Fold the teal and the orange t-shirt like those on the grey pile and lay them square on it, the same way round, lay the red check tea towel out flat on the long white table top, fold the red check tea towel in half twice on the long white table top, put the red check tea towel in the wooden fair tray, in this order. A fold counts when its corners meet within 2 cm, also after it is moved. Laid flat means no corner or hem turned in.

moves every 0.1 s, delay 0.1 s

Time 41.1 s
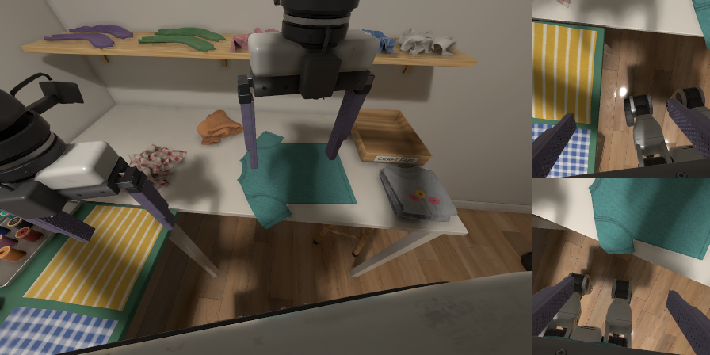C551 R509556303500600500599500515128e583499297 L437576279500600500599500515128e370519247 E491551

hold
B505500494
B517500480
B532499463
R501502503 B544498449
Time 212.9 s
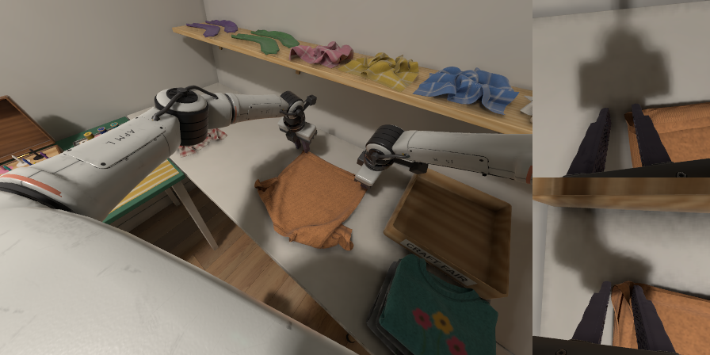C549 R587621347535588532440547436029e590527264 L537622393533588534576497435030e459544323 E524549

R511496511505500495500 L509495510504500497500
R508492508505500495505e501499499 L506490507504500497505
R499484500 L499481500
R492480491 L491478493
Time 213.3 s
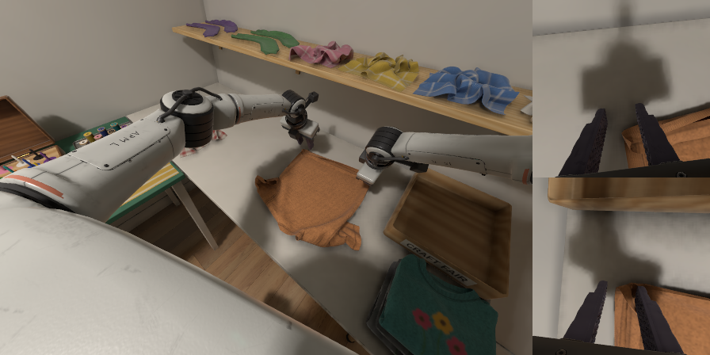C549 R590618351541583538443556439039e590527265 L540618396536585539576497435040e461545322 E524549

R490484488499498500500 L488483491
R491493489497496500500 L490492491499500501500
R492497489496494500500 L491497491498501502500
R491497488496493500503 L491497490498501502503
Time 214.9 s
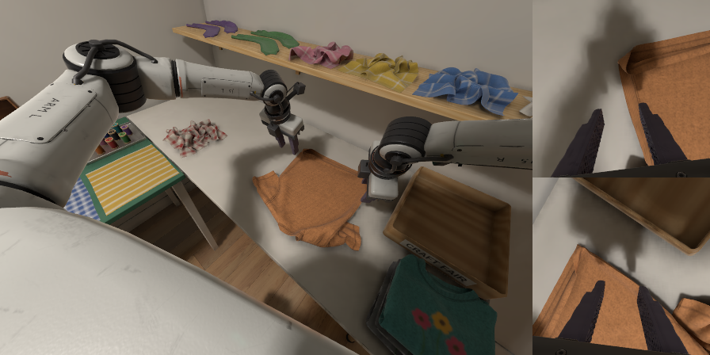C549 R570606324526592529479535409045e598512255 L517606374526592528574500432049e434528325 E524549

R485495481493487501500 L486495481496501504500
R485495481493486501500 L485495482496500504500
R486495481493485502500 L486494482496500504500
R486495482493485503500e505495492 L486495482495500504500
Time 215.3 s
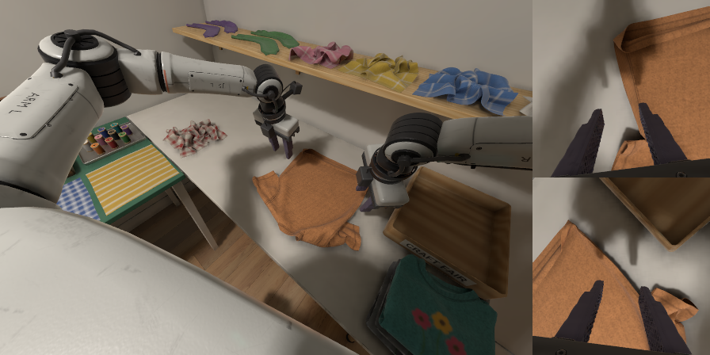C549 R564604316520595524499525403049e600510252 L511604366521595523573501432049e429525324 E524549

R485495482494484503500 L487495482495500504500
R486495483494484503500 L486496482495500504500
R486496483493485503500 L487496482495500504500
R486497483493485503500 L488496483496500504500e496492498
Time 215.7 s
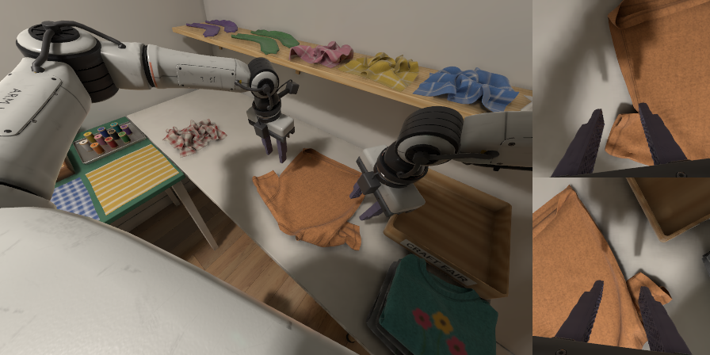C549 R558601308510598519521516404049e602508249 L505601358516597516573500432049e425523323 E524549

R487497483494485503500 L488496483496500504500
R488496484494486502500 L487496484496500504500
R488496486494486502500 L489496484496500504500
R488497487494486503500 L490497485496500504500
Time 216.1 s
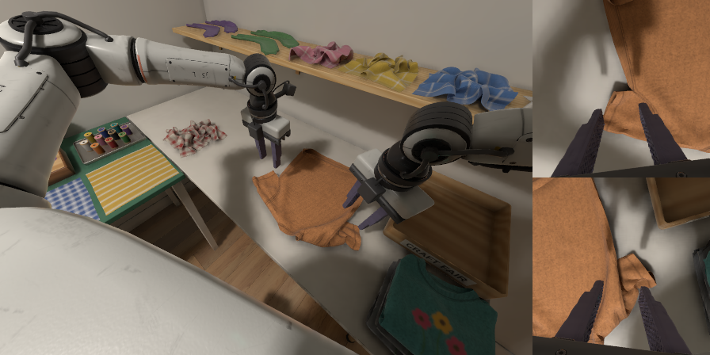C549 R552600301503599511542508409049e604508248 L500600351510599511573500432049e422520322 E524549

R489497487495487503500 L490497486496500503500
R490497487495488502500 L490496487496500503500
R490497488495489502500 L491497487497500503500
R491498490496490502500 L493498488497500503500
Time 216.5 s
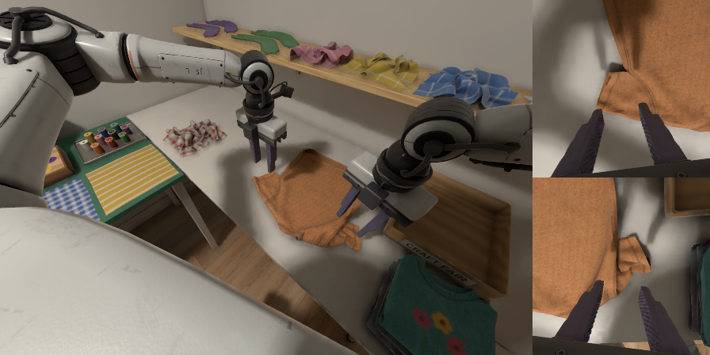C549 R547598295498600503559504419049e605510248 L495598344505600505573500432049e421519321 E524549

R492498491496490502500 L493498489497500503500
R492498491496491501500 L494498490497500502500
R493498492497492501500 L494498491498500502500
R495499494498493501500e498498501 L495499493498500502500
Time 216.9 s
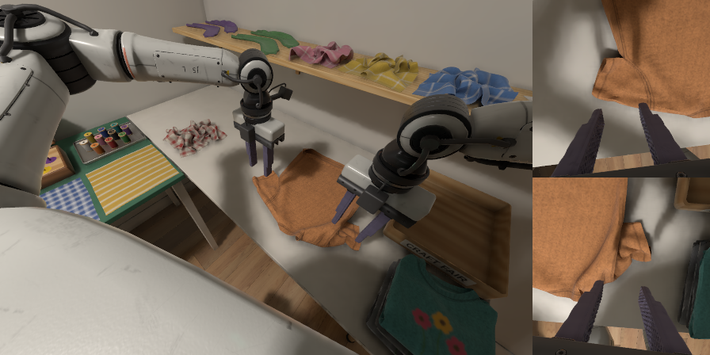C549 R544597291496600497569501428049e604511249 L492597340501600501573500432049e419519321 E524549

R497499497498496501500 L498499496
hold
R500500500
hold
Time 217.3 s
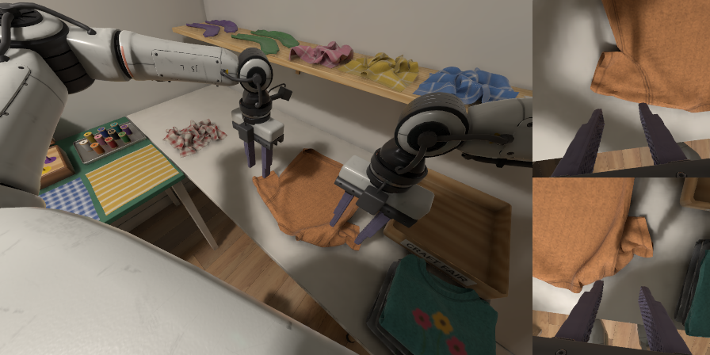C549 R542597290495600495573500432049e603510249 L492597338500600500573500432049e419518321 E524549

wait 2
R506506502501500500496 L504506495500500500496
R512512504501500499489 L508512490500500500489
R516516505501500499500 L512516488501500499500e509503503
R517518507501500499480 L513518487501500499480e510502503
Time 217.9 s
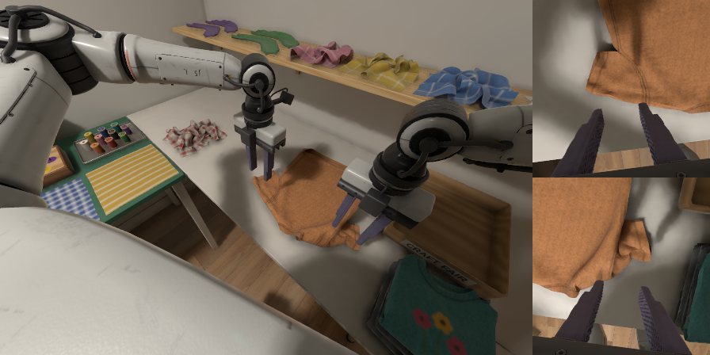C549 R545600291496600496573500432049e604512249 L493599336500600500573500432049e421519321 E524549

R518519507501500499500 L513519486501500499500
R518520507502500498490 L514521487501500499491
R515521505502500498500 L512521488501500498500
R512521504502500498494 L509520490502501498494
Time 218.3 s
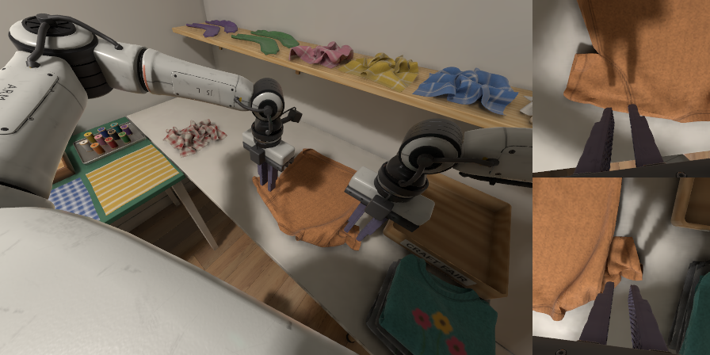C549 R553608294497600497573500432019e607516248 L499608330501600502573500432020e426522323 E524549

R508519503 L505519494
R504518502502500499500 L503519497501500499500
R502517501 L502517499
R500515500 L500515499
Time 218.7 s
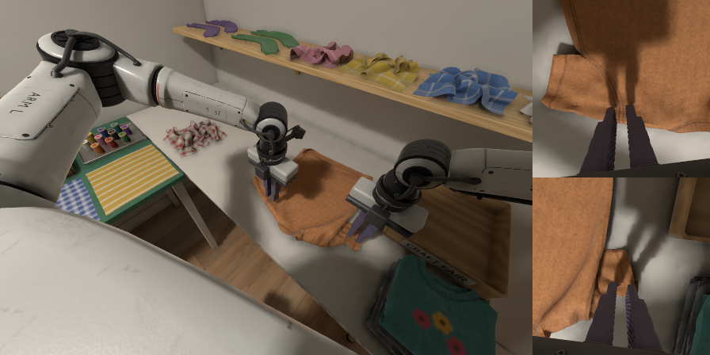C549 R556617295499600500573500432013e608520248 L502617327503600504573500432014e428526324 E524549

R500513500 L500513500
R500511500 L500511500
R500509500 L500509500
R500507500e497500503 L499507501
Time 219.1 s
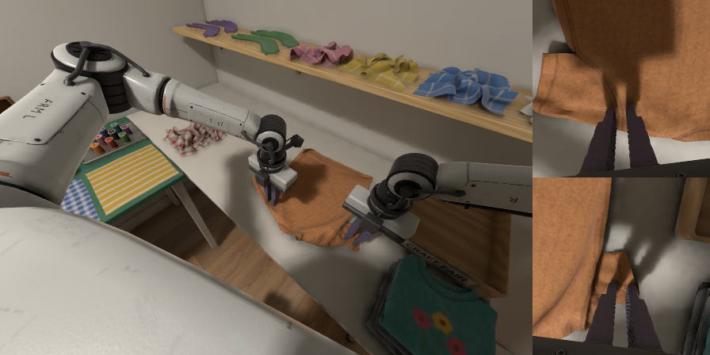C549 R557622295500600500573500432013e608523249 L502622327503600504573500432014e429529324 E524549

R501504499 L498504502
R502503498 L495502504
R504503497 L493502506
R505503496 L491502507
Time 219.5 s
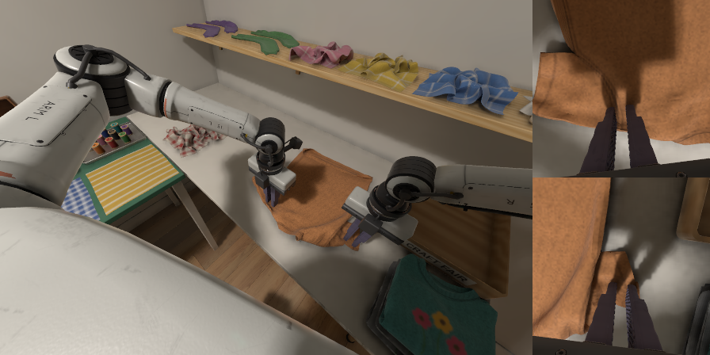C549 R557623295499600501573501432014e607523250 L501624328504600504573500431014e429529325 E524549

R506503495 L490502507
R507503495 L490502508e494498499
R508503495 L489502508e492496498
R507503495 L489503508
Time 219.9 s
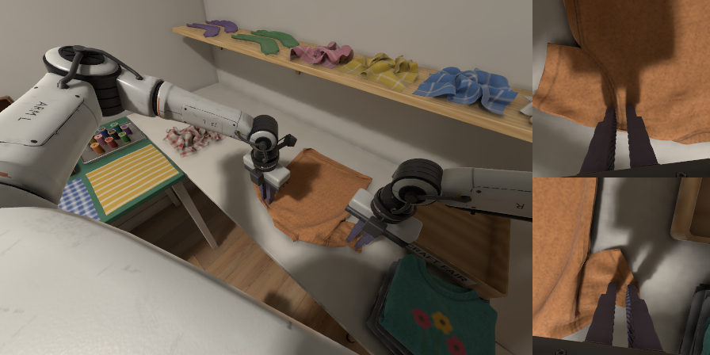C549 R559624294499600501573501432014e609523248 L498624331504600504573500432014e426530324 E524549

R507503494 L489502508
R507503495 L489502509
R507503495 L490502508
R507503495 L491502507
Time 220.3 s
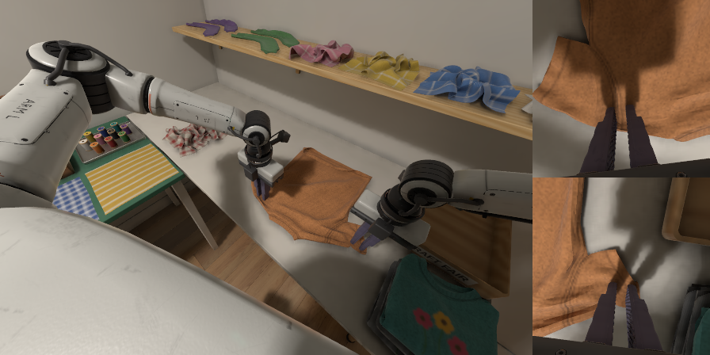C549 R561623293499600501573502432014e611522246 L494623334504600504573500431014e422528323 E524549

R506503496 L492502506
R505503496 L493502505
hold
L497502502
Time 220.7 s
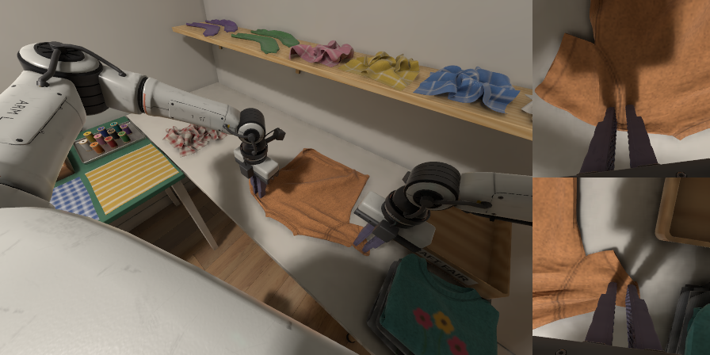C549 R562623292499600501573502432014e612522244 L491623336504600504573500431014e420528322 E524549

hold
hold
R502499498 L499502500
R501494498 L500502499
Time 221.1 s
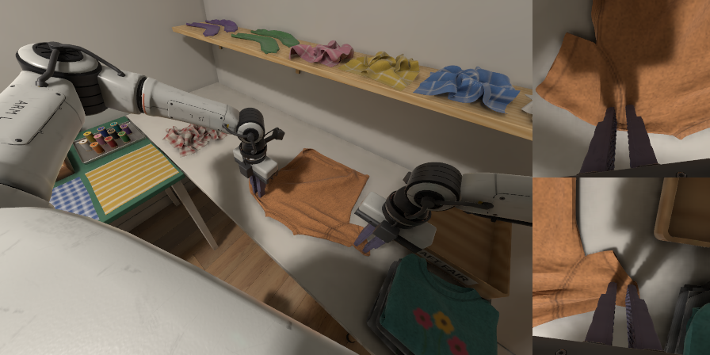C549 R563623291499600501573502432014e612522244 L491623336504600504573500432014e419528322 E524549

R498490500
R496489502
R492491503
R486495505
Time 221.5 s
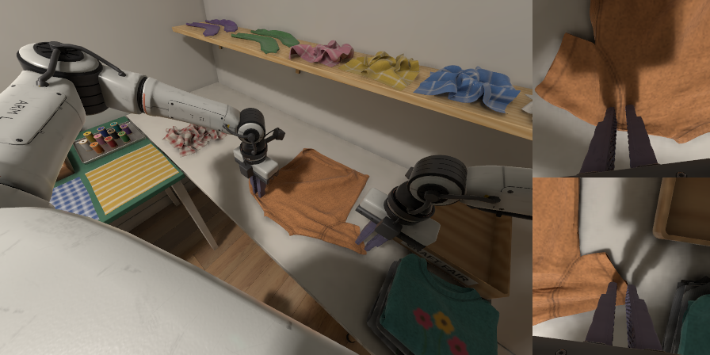C549 R562619291500600500573501432013e612520244 L491623336504600504573500432014e420528322 E524549

R476497511
R467498515e476497527
R464499516
R466499515
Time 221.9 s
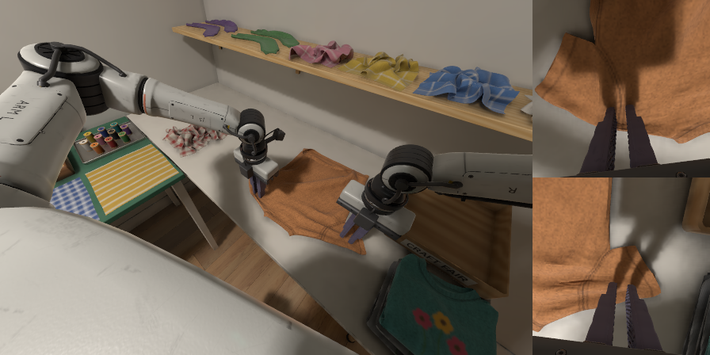C549 R550618296500600500573500432013e605520251 L491624336504600504573500432014e420528322 E524549

R475501511
R484503506
R491508503
R495512502
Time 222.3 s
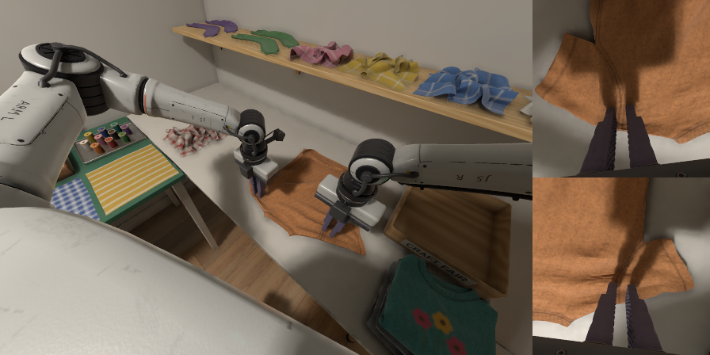C549 R540619300500600500573500432013e597521259 L491624336504600504573500432014e420528323 E524549

R498513501
R499512501
R498507498 L499502498
R496502495 L497502497
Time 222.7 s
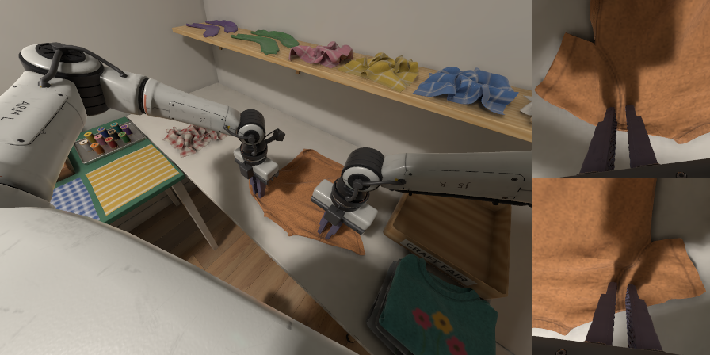C549 R539624301500600500573500432013e595524261 L491624336504600504573500432014e420528323 E524549

R494502493 L495502495
R493502491 L494502494
R492502490 L494502494
R491502489499500500500 L493502493
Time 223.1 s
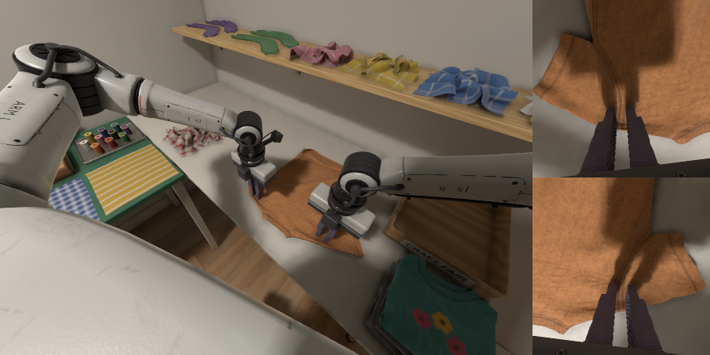C549 R537624298500600501573501432013e595524261 L490624334504600504573500432014e418528322 E524549

R490502488 L492502493
R489502487 L492502493
R490502487 L493502493
R490502487 L493502492
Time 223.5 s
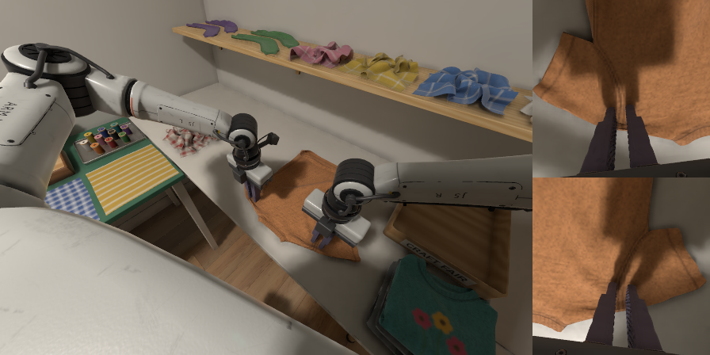C549 R533624293500600500573500432013e593524262 L487624332504600504573500432014e415528321 E524549

R490502488 L492502492
R491502488 L492502493
R491502489e495498503 L493502494
R492502490e494496503 L494502494
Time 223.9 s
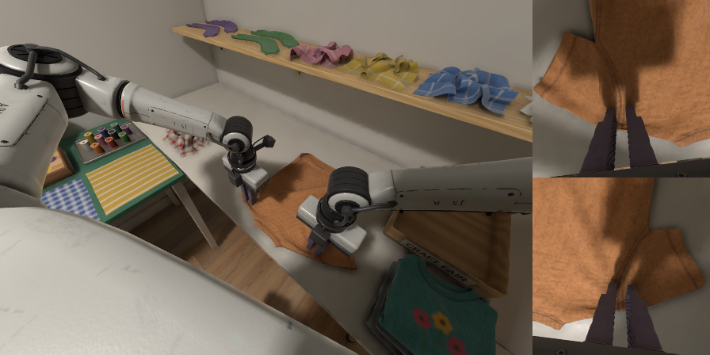C549 R529624289500600500573500431013e592523263 L484624329504600505573500432014e412528320 E524549

R493502491e497500502 L495502495
R495501492e499502501 L495502495
R497498495500500500500e500499500 L497498497
R499494498e499493499 L498494498
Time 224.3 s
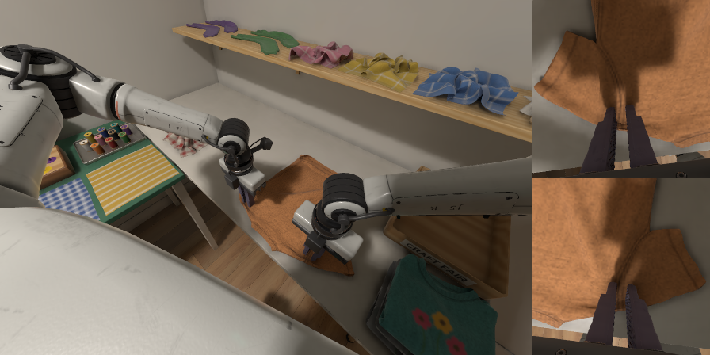C549 R527624286500600500573500432013e590523264 L483624327504600504573500432014e411528319 E524549

R500489499501500499500e498491499 L500490500500500500500
R501487500501500498500 L501487501501500499500
R501486501502500498500 L501485501501500498500
R502485502503500498500 L502485502502500498500
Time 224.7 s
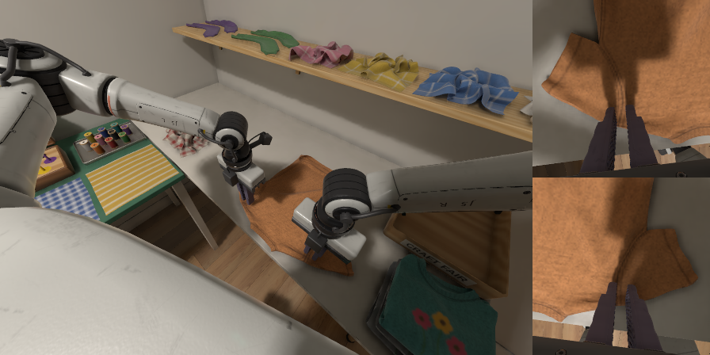C549 R527619286502600502573500431013e590519263 L483619327505600505573500432014e409527319 E524549

R505484506504500496500 L505484506503500497500
R509484510504500495500 L509484510504500496500
R515484515505500495500 L514484516505500496500
R520484520506500495500 L519485521505500496500
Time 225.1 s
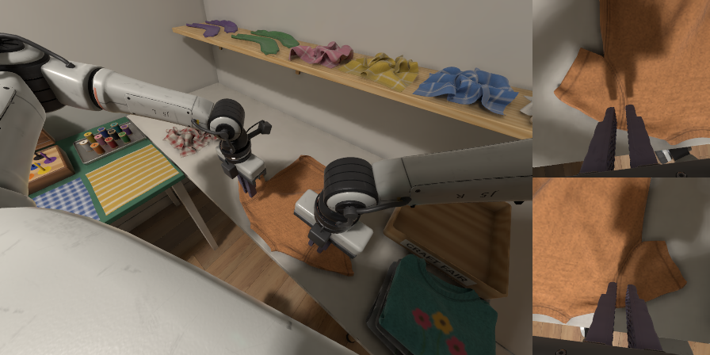C549 R530612289508599508573500432013e589514262 L485612330510599510573500432014e407524317 E524549

R525485525506500495500 L524485526505500495500
R529486530505500495500 L527486530505500495500e517495506
R531487532505500495500 L530487533505500496500e520494507
R532488533505500495500 L531487534505500496500e522496507
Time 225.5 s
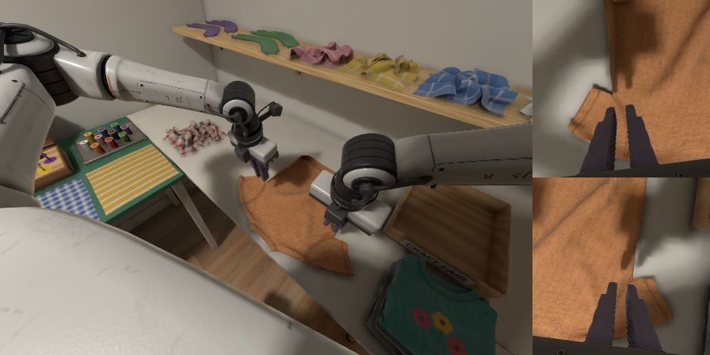C549 R541606300515598516573500432013e592510259 L496606342516597517573500432014e412523319 E524549

R532489532505500495500 L531489534504500496500e524498507
R531490531505500495500 L529491533504500496500
R528492528504500496500 L526492529504500496500
R523494523503500497500 L522493524503500497500
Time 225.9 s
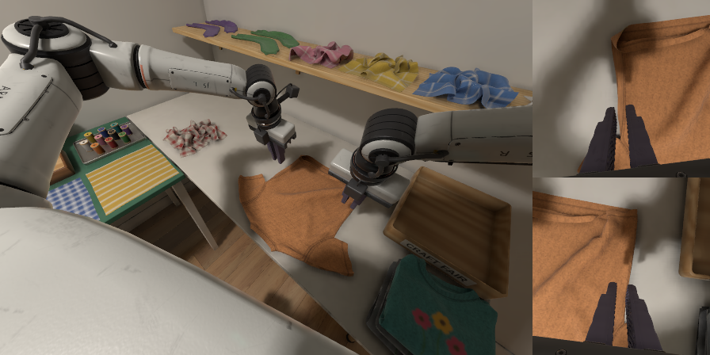C549 R555601314522595523573500432013e595508256 L509601357522595523573500432014e423522322 E524549

R513496514 L512496514
L504499505501500499500
hold
L500500499501500500500
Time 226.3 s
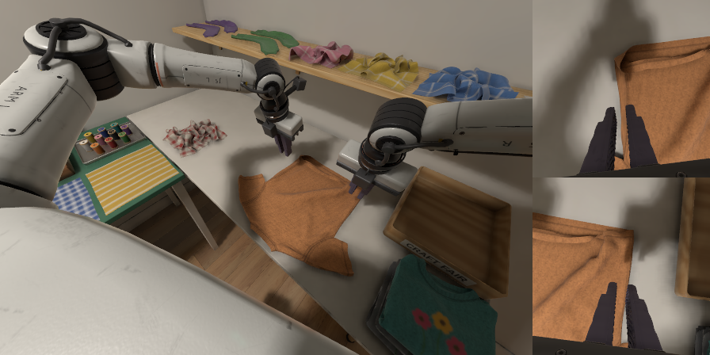C549 R559599319523594525573500431013e596508256 L514599362523594524573500432014e428522323 E524549

hold
L500500500
R500500499 L501501500500500500505
R501500495500500501500 L507505500
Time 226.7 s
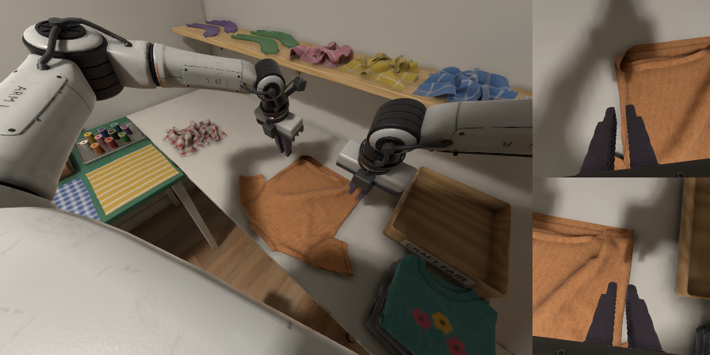C549 R559599319523594525573500432013e596508256 L514600362523594525573500432014e428522323 E524549

R502500491499500501503e504496495 L515509499500500500512
R502501489498501502500e504495494 L520511498
R501500487498501502500e506498494 L521513497501500499518
R501500485498501502500e508500493 L522515498
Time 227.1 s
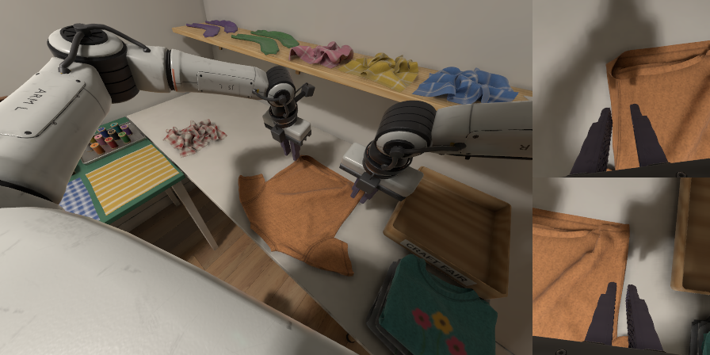C549 R560600315522595523572500431016e597507254 L521603361523594525573500432033e433524324 E524549

R501500484498501502500e507499493 L523514498501500499509
R500501483497501502500 L523515498
R500500482497501502500 L522515499501500499510
R499500482497501503500 L521515499
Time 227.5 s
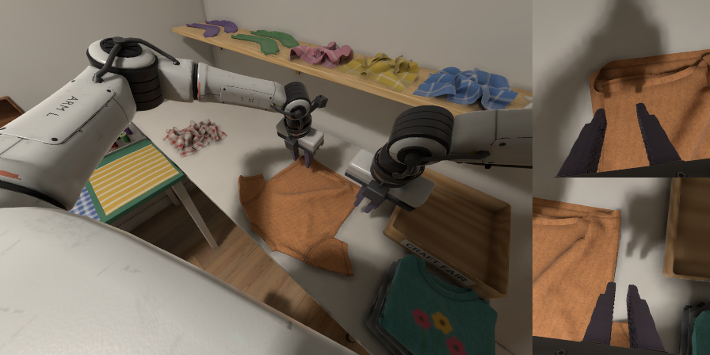C549 R560600308519596520572500430016e600507251 L530610360524593526573500432051e442527325 E524549

R498500481497501503505 L520515499501500499508
R497500480497501503500 L518515500501500499500
R496500479497501503511 L516514501501500499500
R495500478496501503500 L514514501502500498500
